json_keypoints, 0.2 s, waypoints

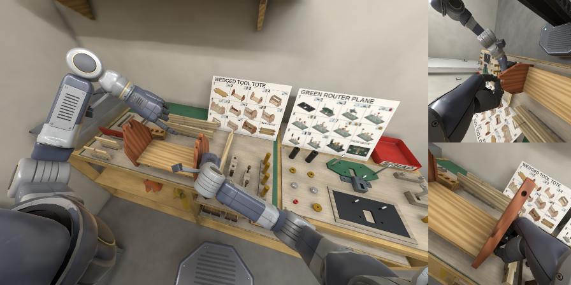R 427 107 79, 15 21 -97, 99 -3 14, 0, tips 13 36 124, 16 55 126, 7 45 63, -10 43 56, -22 41 51. L 477 248 289, 54 -18 -82, 49 86 12, 0, tips 33 -78 94, 29 -110 122, 5 -40 64, -9 -37 59, -22 -37 55. Base. Head 9 49. Camera 110 14 624, 65 10 -75, 15 -99 0
{"right": {"points": [409.5, 81.6, 195.1, 417.1, 107.1, 77.7, 436.9, 106.4, 80.5], "thumb": [13.1, 36.1, 124.0], "index": [16.0, 55.1, 126.2], "middle": [6.7, 45.0, 62.9], "ring": [-10.0, 42.6, 55.9], "little": [-22.4, 41.4, 50.7]}, "left": {"points": [412.7, 270.4, 387.6, 482.0, 257.0, 289.9, 472.2, 239.7, 287.4], "thumb": [33.2, -78.0, 94.1], "index": [28.7, -110.3, 121.6], "middle": [5.4, -40.1, 64.2], "ring": [-9.4, -37.2, 58.6], "little": [-21.5, -37.0, 55.1]}, "base": [0.0, 0.0, 0.000], "head": [0.151, 0.850]}

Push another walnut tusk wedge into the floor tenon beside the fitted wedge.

{"right": {"points": [409.5, 81.9, 194.0, 417.1, 107.1, 76.5, 436.9, 106.4, 79.3], "thumb": [17.1, 48.1, 120.5], "index": [18.1, 42.1, 121.7], "middle": [6.6, 45.0, 63.5], "ring": [-10.4, 42.8, 56.0], "little": [-21.9, 41.4, 51.2]}, "left": {"points": [413.1, 270.3, 387.4, 482.3, 257.0, 289.7, 472.5, 239.7, 287.2], "thumb": [33.1, -78.0, 94.1], "index": [28.7, -110.0, 120.8], "middle": [5.4, -39.9, 64.0], "ring": [-9.5, -37.2, 58.5], "little": [-21.4, -37.1, 55.3]}}
